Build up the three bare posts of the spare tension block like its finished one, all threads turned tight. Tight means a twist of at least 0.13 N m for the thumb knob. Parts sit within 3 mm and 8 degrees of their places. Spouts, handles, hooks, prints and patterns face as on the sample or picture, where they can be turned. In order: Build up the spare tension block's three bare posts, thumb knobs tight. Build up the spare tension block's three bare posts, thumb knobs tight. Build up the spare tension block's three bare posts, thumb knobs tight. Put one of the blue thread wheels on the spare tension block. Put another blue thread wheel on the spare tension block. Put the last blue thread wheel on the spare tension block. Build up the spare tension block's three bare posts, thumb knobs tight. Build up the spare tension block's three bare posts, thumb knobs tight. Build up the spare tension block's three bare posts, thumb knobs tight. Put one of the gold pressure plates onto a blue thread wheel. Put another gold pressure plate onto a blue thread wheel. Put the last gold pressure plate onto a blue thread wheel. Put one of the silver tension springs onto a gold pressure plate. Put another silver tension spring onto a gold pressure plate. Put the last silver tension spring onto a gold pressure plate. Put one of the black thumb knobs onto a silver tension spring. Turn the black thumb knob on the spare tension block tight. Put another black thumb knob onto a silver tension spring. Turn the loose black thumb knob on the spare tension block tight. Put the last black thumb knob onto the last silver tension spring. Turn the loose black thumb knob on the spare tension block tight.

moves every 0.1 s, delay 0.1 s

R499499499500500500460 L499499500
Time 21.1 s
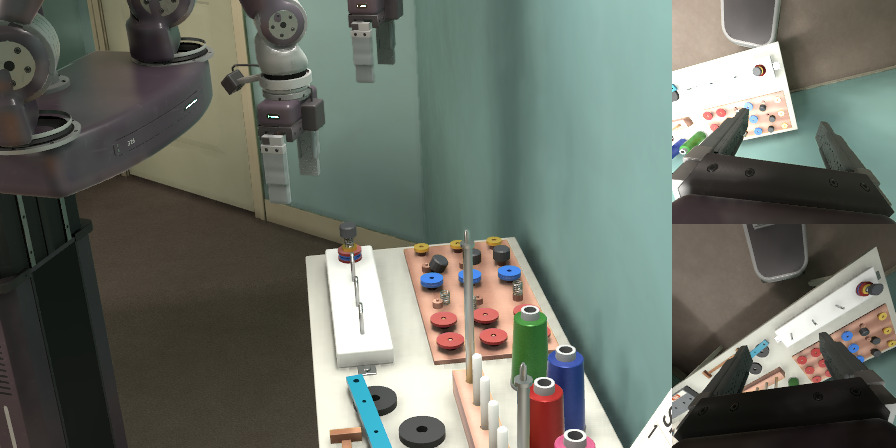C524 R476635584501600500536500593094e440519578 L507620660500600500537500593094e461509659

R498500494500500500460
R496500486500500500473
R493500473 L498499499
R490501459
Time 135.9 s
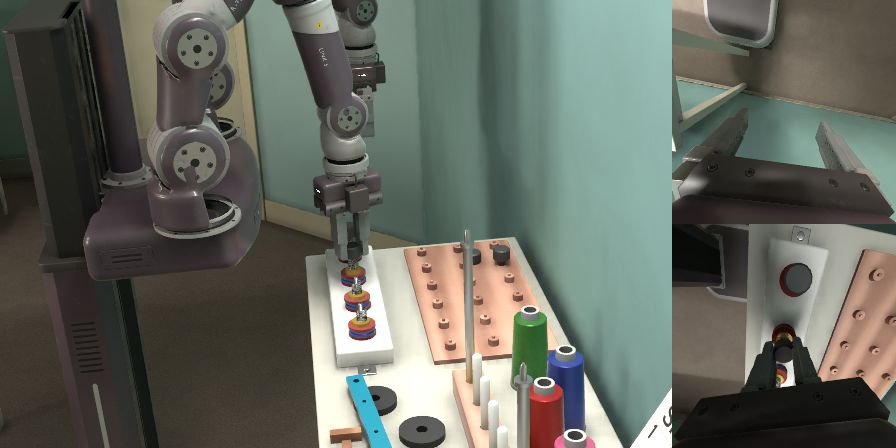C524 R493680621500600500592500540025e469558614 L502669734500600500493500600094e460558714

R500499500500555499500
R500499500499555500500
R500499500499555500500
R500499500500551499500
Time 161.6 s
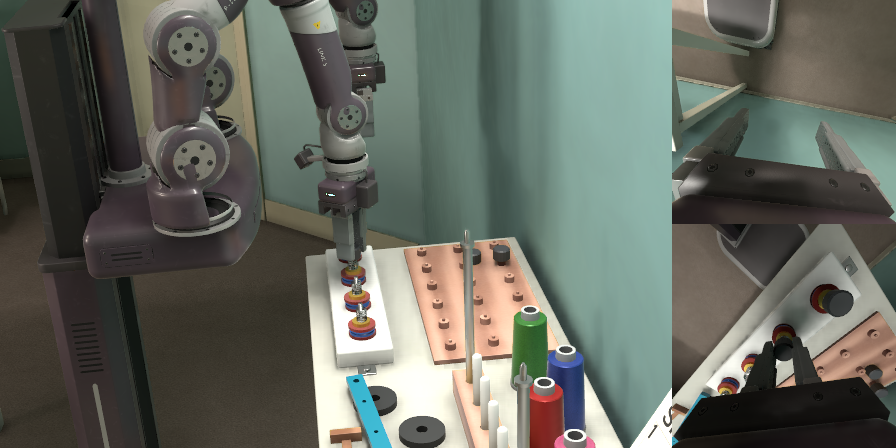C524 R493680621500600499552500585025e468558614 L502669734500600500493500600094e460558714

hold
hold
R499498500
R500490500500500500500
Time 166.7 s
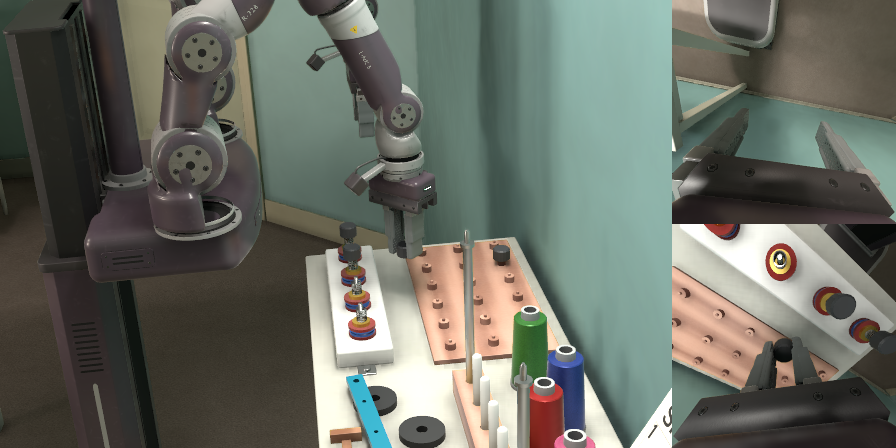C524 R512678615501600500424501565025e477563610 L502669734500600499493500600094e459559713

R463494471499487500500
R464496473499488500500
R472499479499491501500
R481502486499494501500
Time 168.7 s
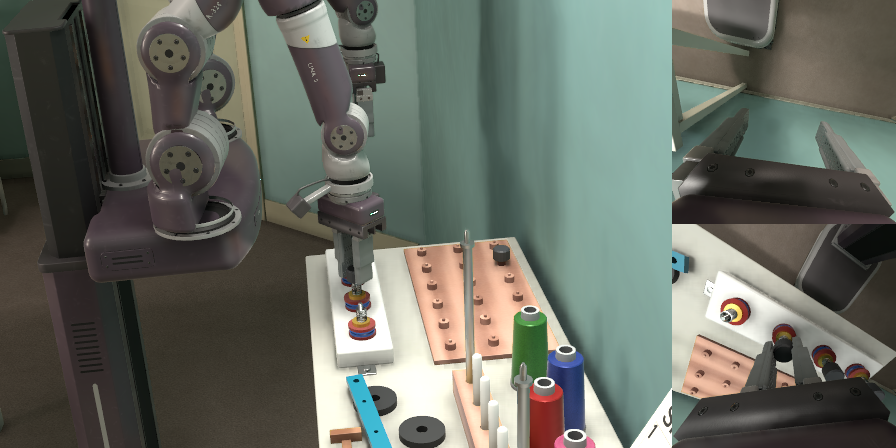C524 R495680600501600500438500579025e466559602 L502669734500600500493500600094e459559713

R499501499500555500500
R499501499500555500500
R499501499500554500500
R499501499500554500500
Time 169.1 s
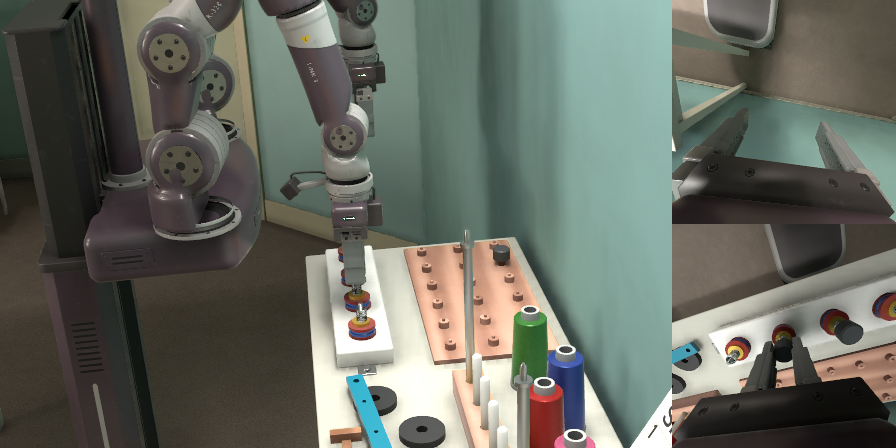C524 R495680600501600500515500599025e466559602 L502669735500600500493500600094e459559713

R499500499500554500500
R499500499500554500500
R499500499500554500500
R499500499500554501500
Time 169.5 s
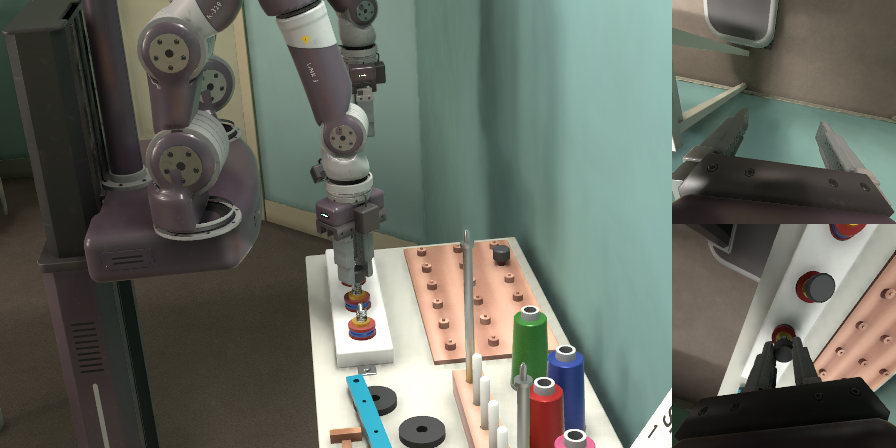C524 R495680600501600500582499557025e466559602 L502669735500600500493500600094e459559713

R499500499500554501500
R499500499500554500500
R499500499499553500500
R499500499499553501500
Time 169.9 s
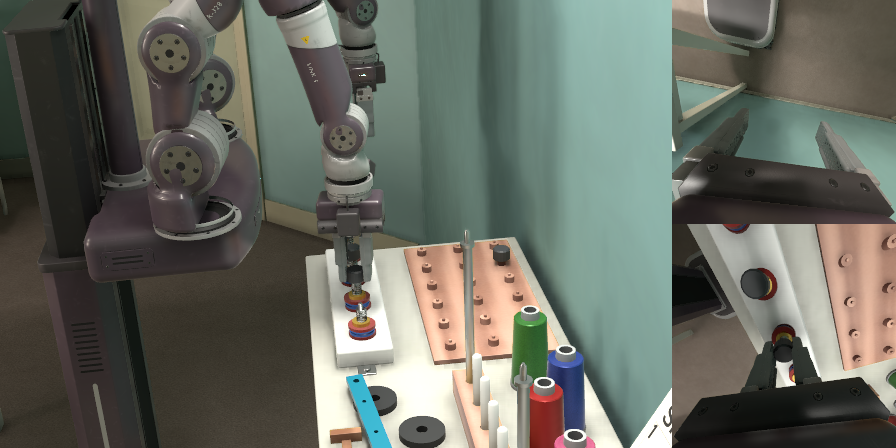C524 R495680600501600500598499479025e467559602 L502669734500600500493500600094e459559713

R499500499500554500500
R499500499500554500500
R499500499500554500500
R499500499500550500500
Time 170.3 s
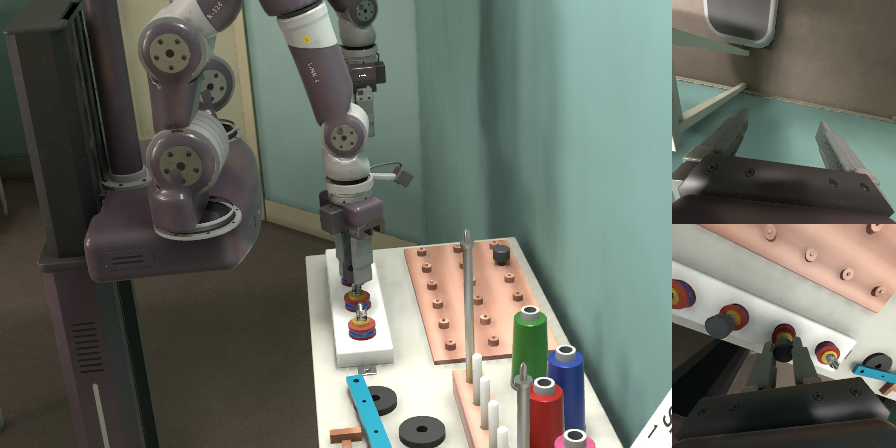C524 R495680600501600500552500415025e467559602 L502669734500600500493500600094e459559713

R499500499500531500500
hold
hold
R499500499500500500500
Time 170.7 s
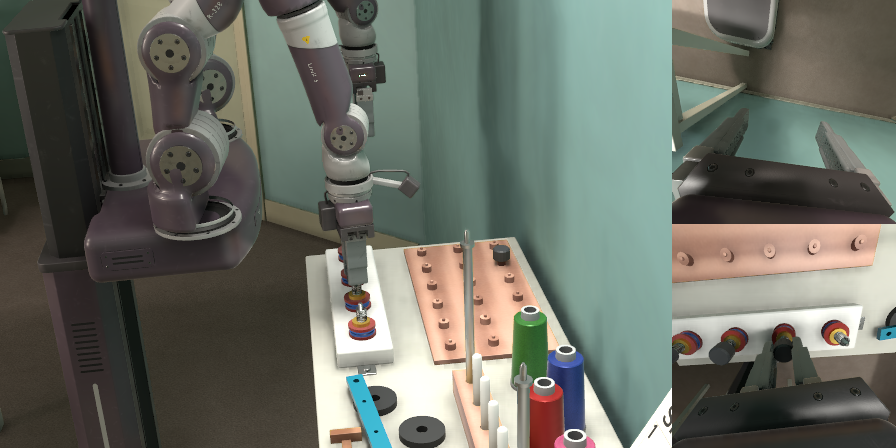C524 R495680600501600500517500401025e467559602 L502669734500600500493500600094e459559713

hold
R499500499500500500510
hold
hold
hold
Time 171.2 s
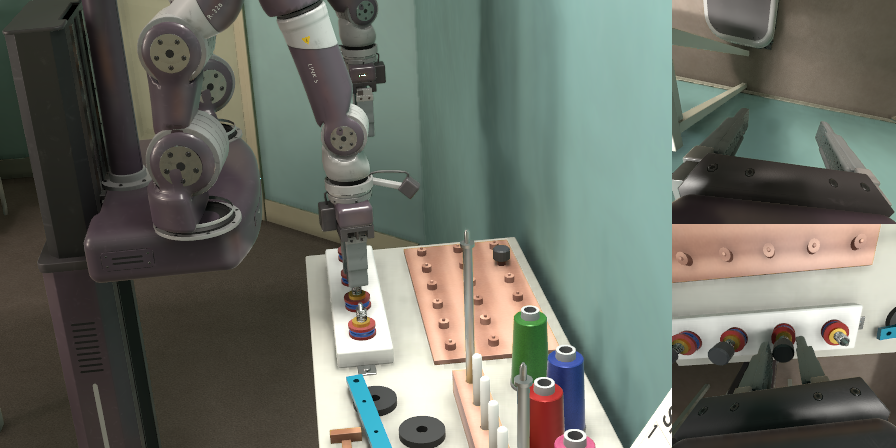C524 R495680600501600500517500401035e467559602 L502669734500600500493500600094e459559713

R499499500500496500500
R499499500500477500500
R499500500500456500500
R499500500500447500500
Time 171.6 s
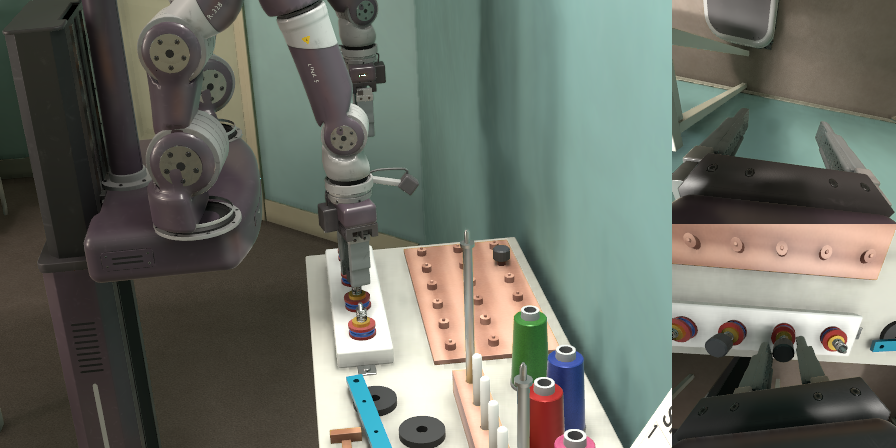C524 R494680600500600500540500408035e467559602 L502669734500600500493500600094e459559713

R500499500500446500500
R500499500500445500500
R499499500501445500500
R499500500501445500500
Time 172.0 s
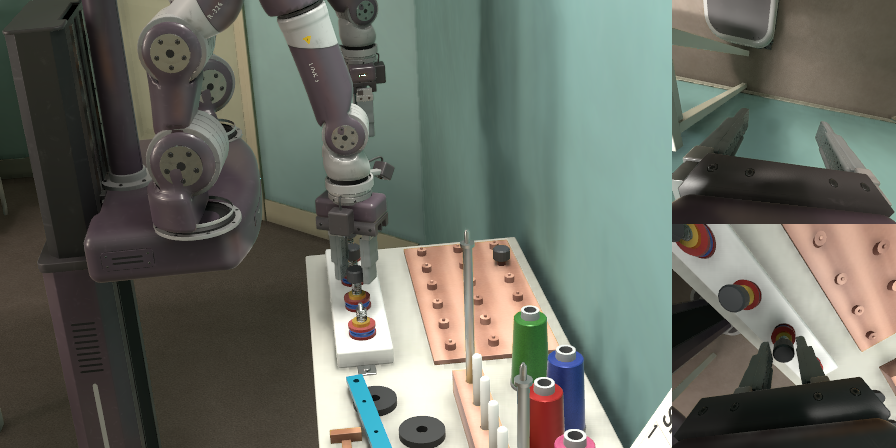C524 R495680600500600500594499467035e467559602 L502669734500600500493500600094e459559713

R499500499500445500500
R499499499500445500500
R499499500500445500500
R499500500500445500500
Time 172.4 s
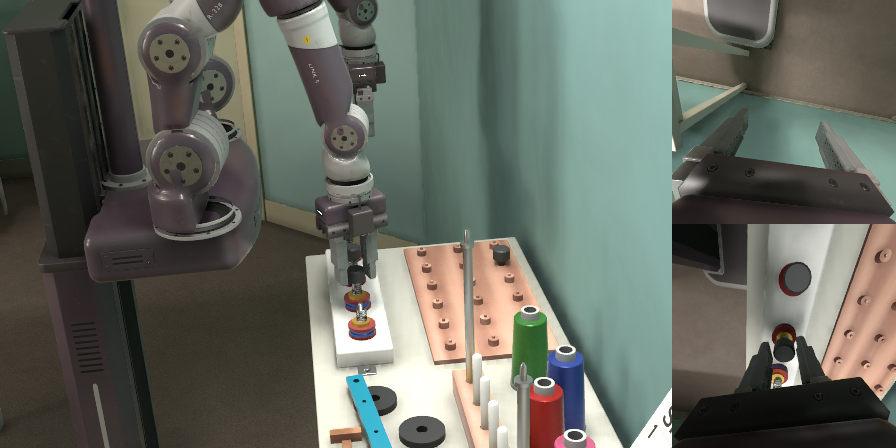C524 R495680600500600500588500548035e467559602 L502669734500600500493500600094e459559713

R499500500500445500500
R499499500500446500500
R500499500500446500500
R499499500500445500500
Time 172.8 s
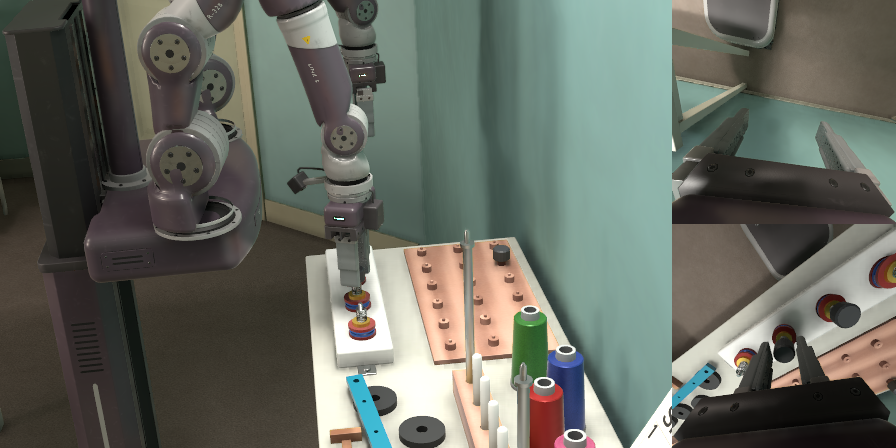C524 R495680600501600499525500597035e467559602 L502669734500600500493500600094e459559713

R499500499500445500500
R499500499500445500500
R499499500500445501500
R499499500500445500500
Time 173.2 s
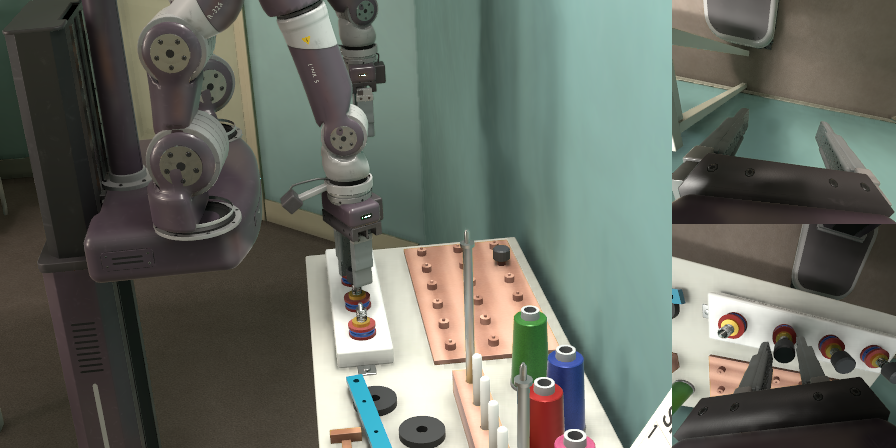C524 R494680600501600500445501583035e467559602 L502669734500600500493500600094e459559713

R500499500501445500500
R499500499500445500500
R499500499500445500500
R499499500500446500500
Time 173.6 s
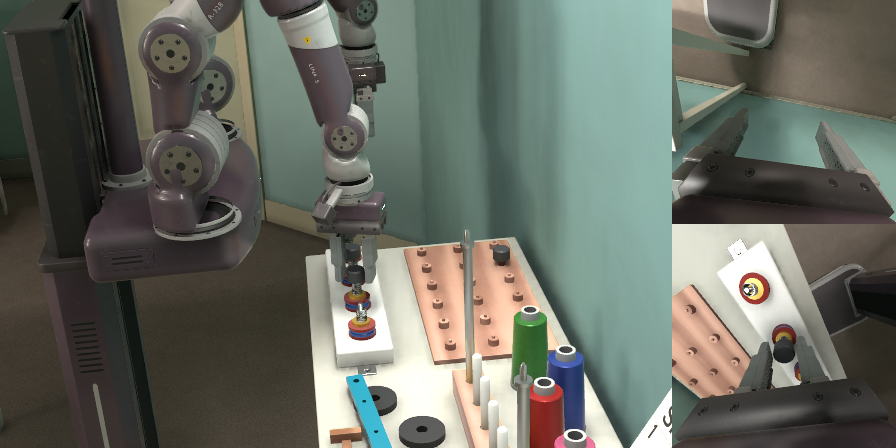C524 R494680600500600500401500515035e467559602 L502669734500600500493500600094e459559713

R499499500500446500500
R499499500500445500500
R500500500500445500500
R500500500501445500500
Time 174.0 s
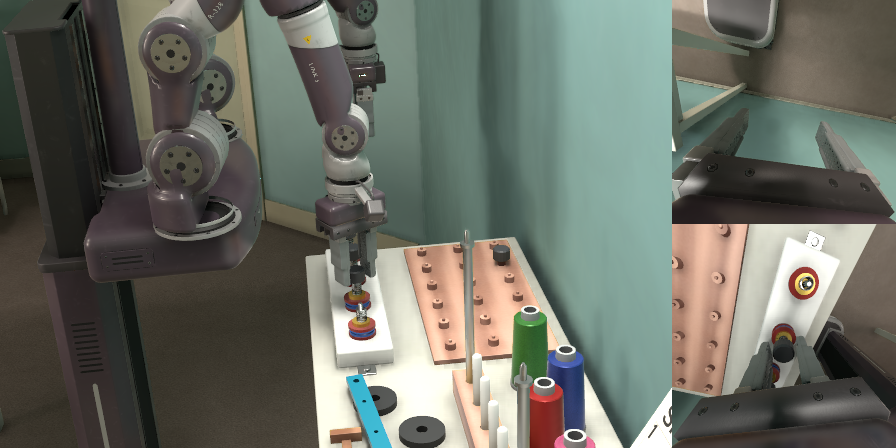C524 R494680600500600499416500446035e467559602 L502669734500600500493500600094e459559713

R499499499501449500500
R499499499500468500500
hold
hold
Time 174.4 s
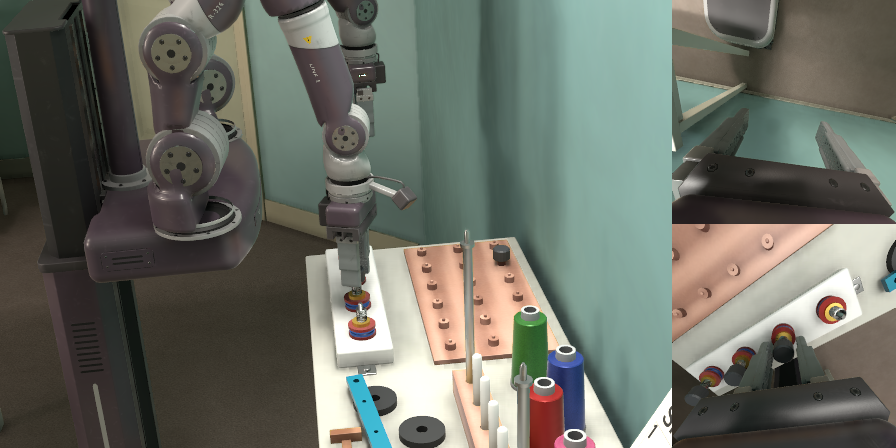C524 R495680600500600499471500404035e467559602 L502669734500600500493500600094e459559713

R499499500500500499486
hold
hold
hold
R499499500500504500493
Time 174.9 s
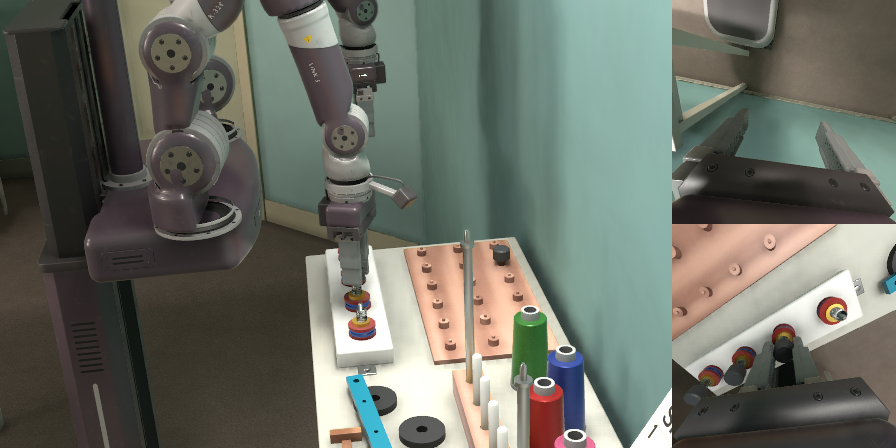C524 R495680600501600499471500404027e467559602 L502669734500600500493500600094e459559713

R499499500500523500504
R499499500500544500500
R499499500500553500500
R499499500500555500500
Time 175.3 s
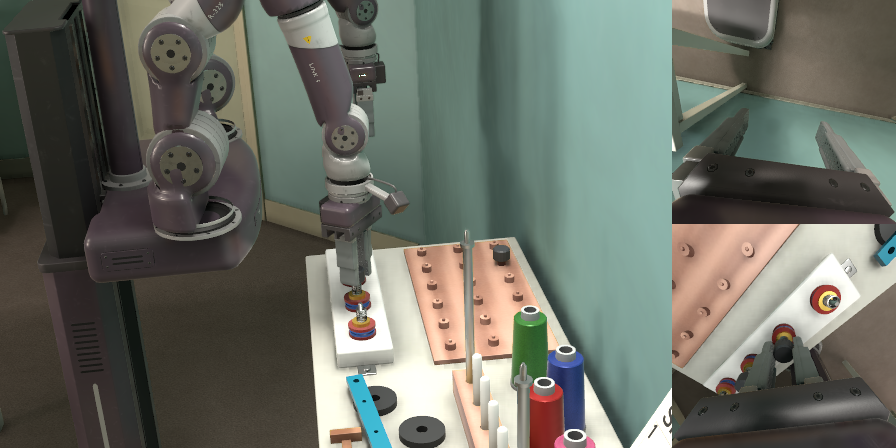C524 R495680600500600499440500420027e467559602 L502669734500600500493500600094e459559713

R499499500500555500500
R499499500500555500500
R499499500500555500500
R499499500500555500500
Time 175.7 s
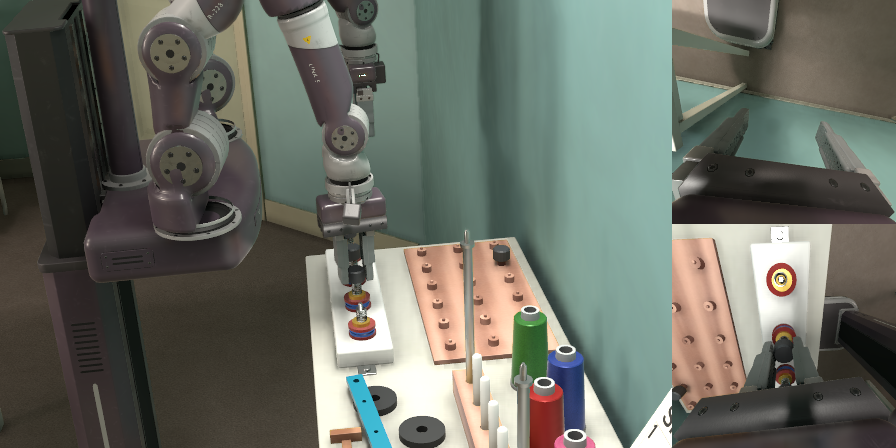C524 R495680600500600500402500480027e467559602 L502669734500600500493500600094e459559713

R499499500500555500500
R499499500500555500500
R499499500500555500500
R499499500499555500500
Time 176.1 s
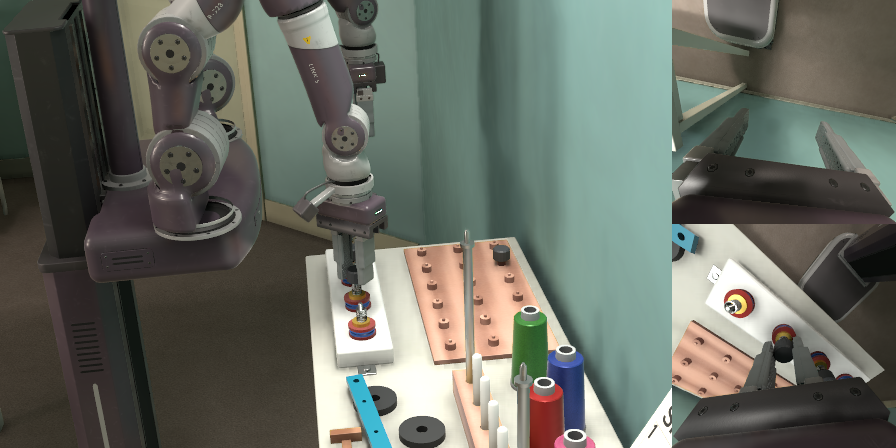C524 R494680600500600500426500567027e467559602 L502669734500600500493500600094e459559713

R499499500499555500500
R500499499500555499500
R500499499500555499500
R500499499499555500500
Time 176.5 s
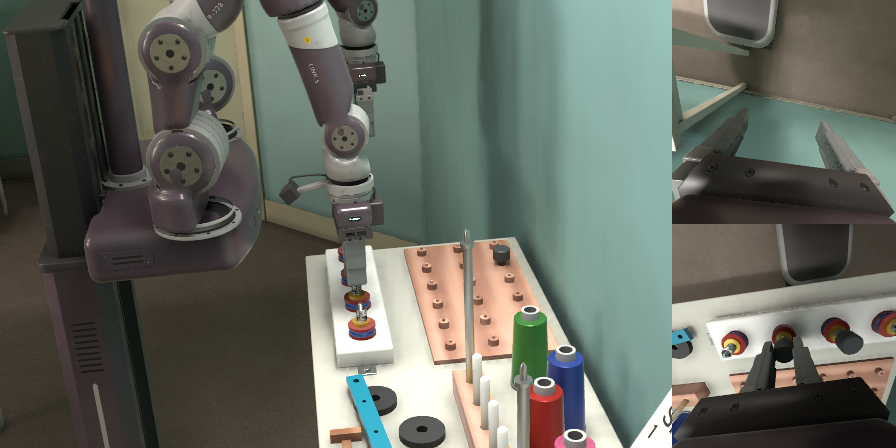C524 R494680600500600500500500600027e467559602 L502669734500600500493500600094e459559713

R500499499500555500500
R499499499499555500500
R499499499499555500500
R499499499500555500500
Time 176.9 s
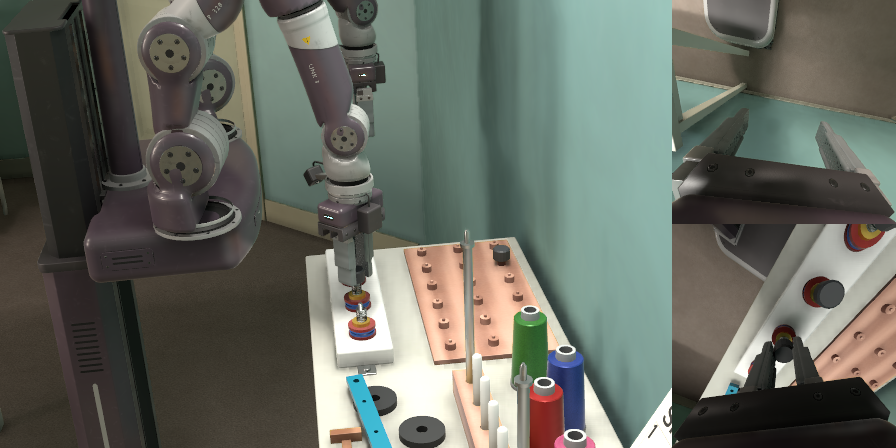C524 R494680600500600500574500568027e467559602 L502669735500600500493500600094e459559713

R499499499500554500500
R499499499499554500500
R499499499499555500500
R499499499500555500500
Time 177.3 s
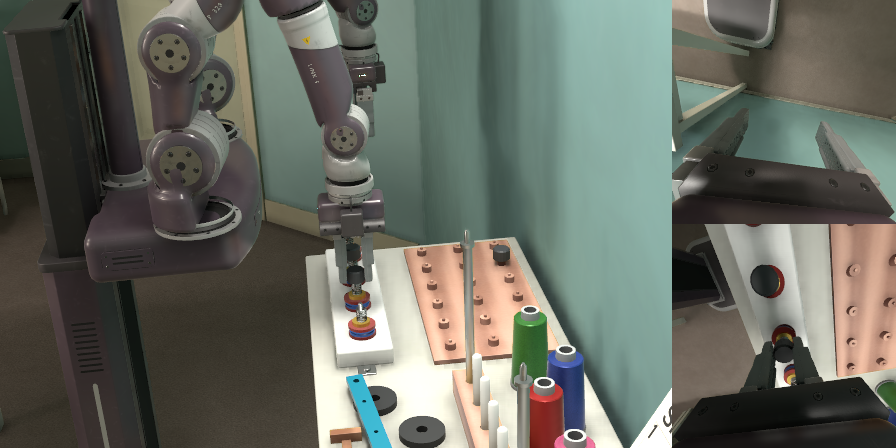C524 R495680600500600500600500502027e467559602 L502669734500600500493500600094e459559713

R499499499500555500500
R499499499499555500500
R499499499499555500500
R499499499500551500500
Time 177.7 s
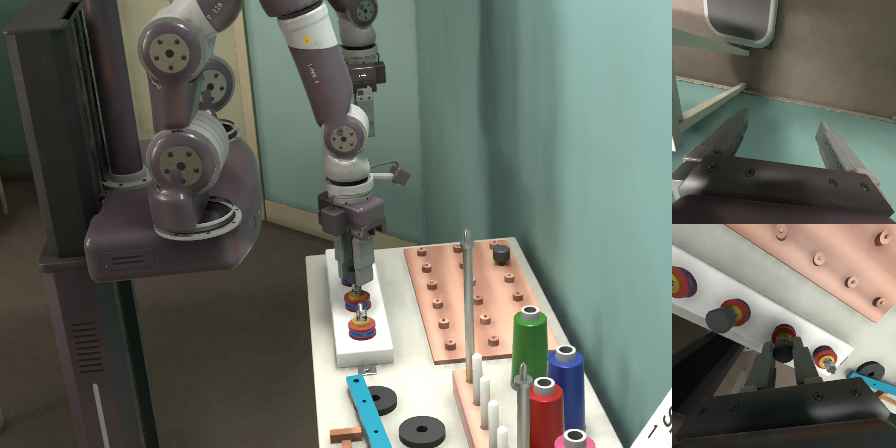C524 R495680600501600500560499420027e467559602 L502669734500600500493500600094e459559713

R499499499500532500500
hold
hold
R499499499500500500500
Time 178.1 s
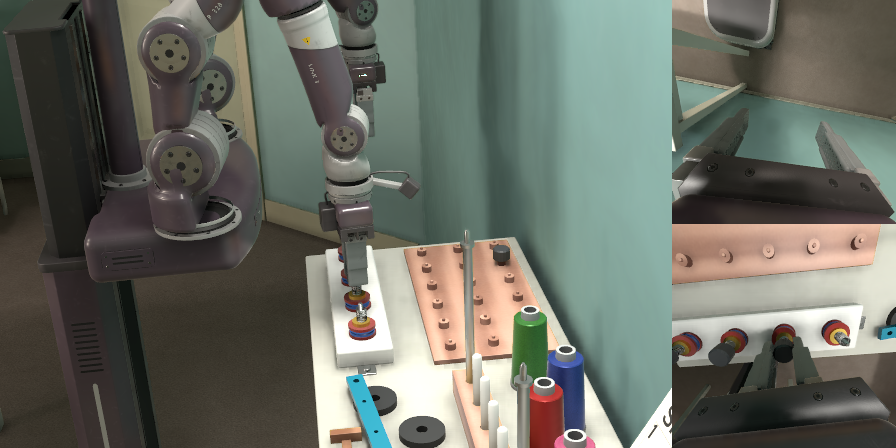C524 R495680600501600500516500401027e467559602 L502669734500600500493500600094e459559713

R499499499500500500510
R499499499500500500509
hold
R499499500
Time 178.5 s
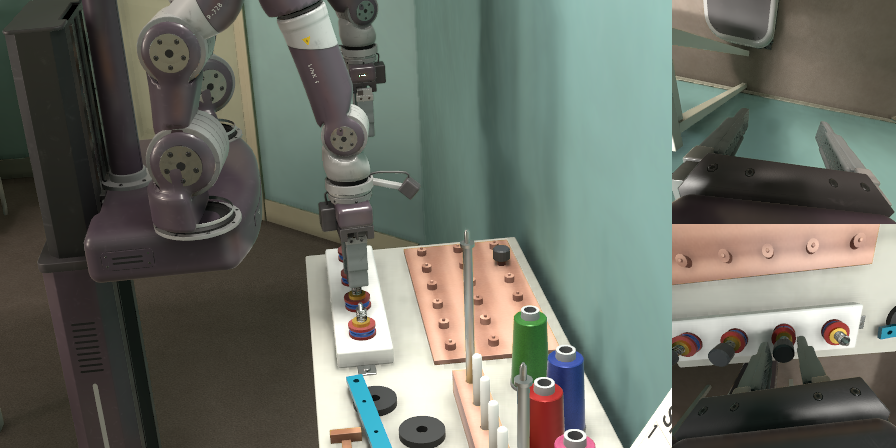C524 R495680600501600500515500401037e467559602 L502669734500600500493500600094e459559713

R499499500500496500500
R499499500500477500500
R499499500500456500500
R499500500500446500500
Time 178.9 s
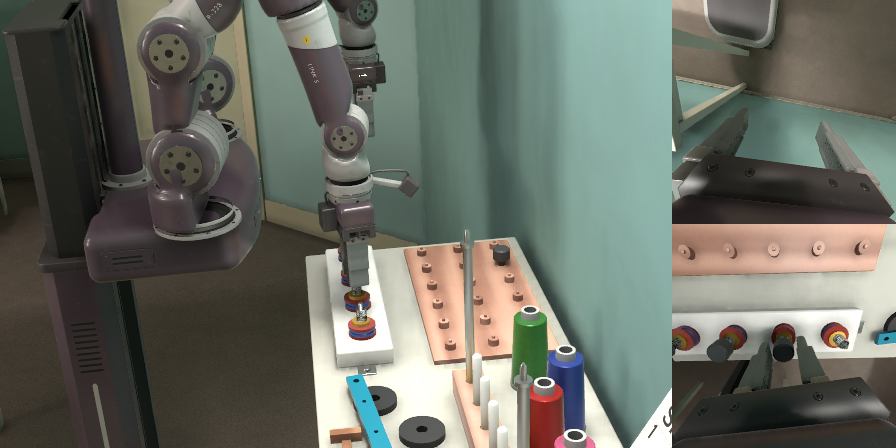C524 R495680600501600500530500404036e467559602 L502669734500600500493500600094e459559713

R499500500500445500500
R499499500500445500500
R499499500500445500500
R499499499501445500500
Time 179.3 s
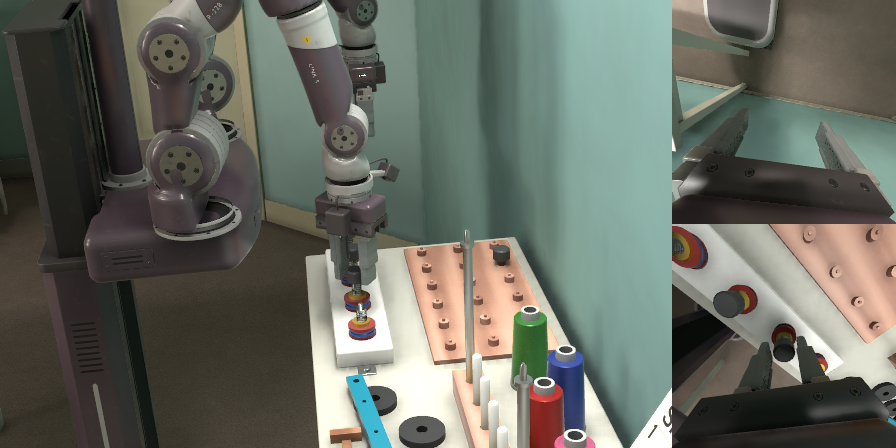C524 R494680600501600499590499457036e466559602 L502669734500600500493500600094e459559713

R499500499501445500500
R500500500500445500500
R500499500500445500500
R499499500500445500500
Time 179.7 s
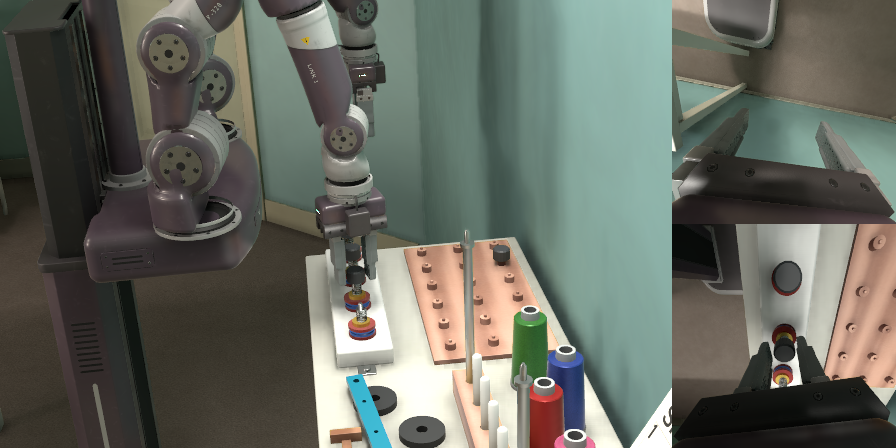C524 R495680600501600500593499538036e467559602 L502669734500600500493500600094e459559713

R499499500500446500500
R499500500500445500500
R499500499500445500500
R499499499500445500500
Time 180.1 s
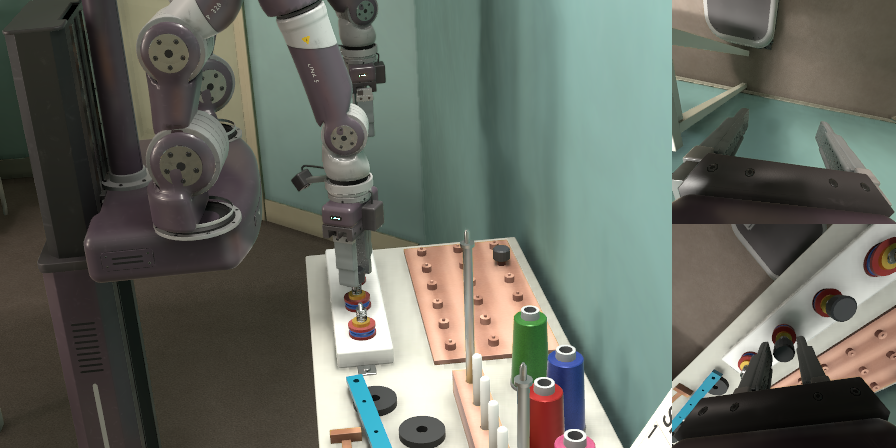C524 R495680600501600500535500594036e466559602 L502669734500600500493500600094e459559713

R499499500500445500500
R499499500500445500500
R499500500500445500500
R500500500500445500500
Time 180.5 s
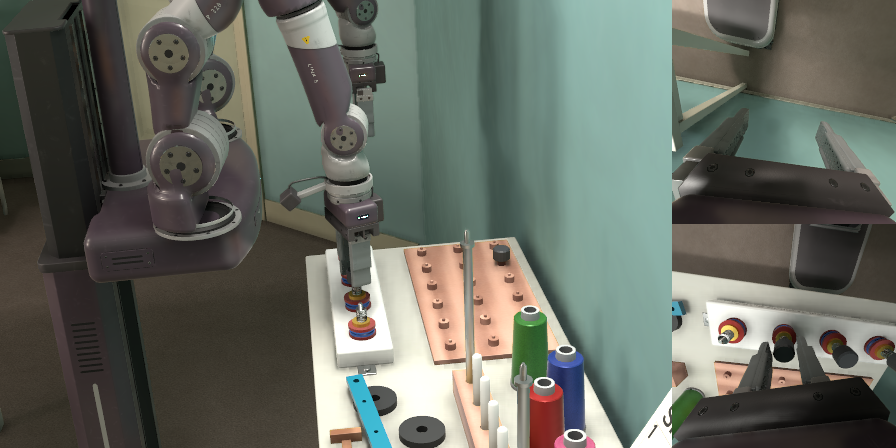C524 R494680600501600500454501589036e466559602 L502669734500600500493500600094e459559713

R500499500500445500500
R499499499500445500500
R499499499500446500500
R499499500500446500500
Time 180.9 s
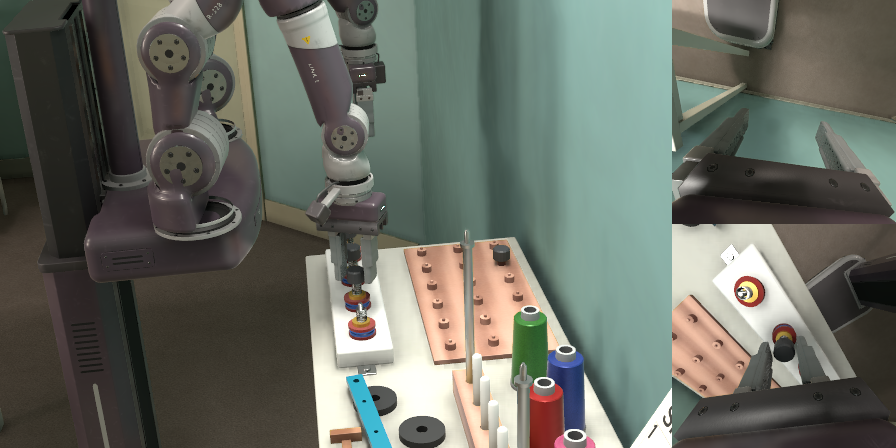C524 R495680600501600500403501525036e467559602 L502669734500600500493500600094e459559713

R499499500500445500500
R499500500500445500500
R499500500500445500500
R499499499501445500500
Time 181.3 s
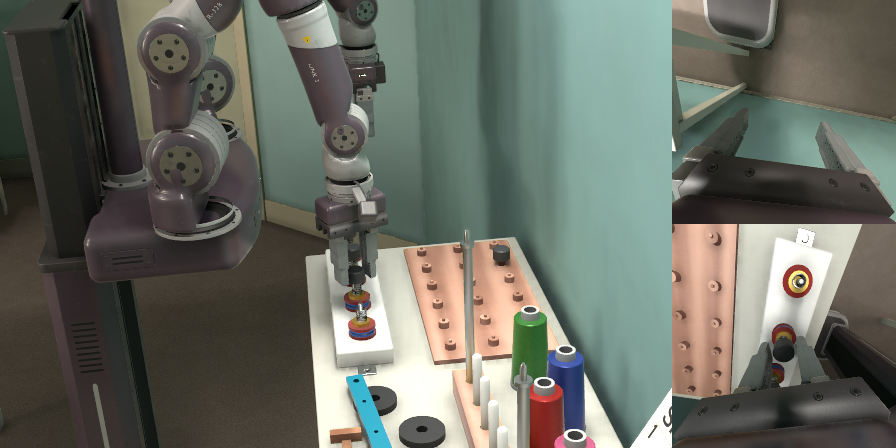C524 R494680600500600500416500446036e467559602 L502669734500600500493500600094e459559713

R499499499501449500500
R499500500500468500500
hold
R500499500
